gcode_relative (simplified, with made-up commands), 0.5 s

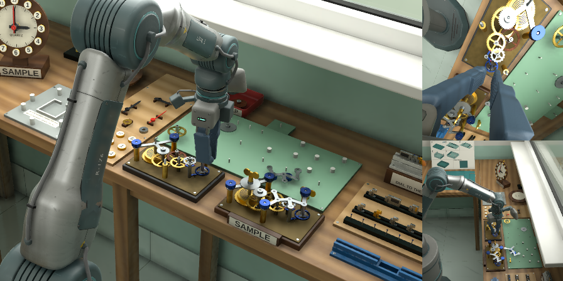R 563 -80 58, 0 0 -100, 100 1 0, 14. Base. Camera -617 -439 934, 79 24 -56, 32 -95 5

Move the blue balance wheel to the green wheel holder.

G91 G1 X0.1 Y-0.1 Z-24.0
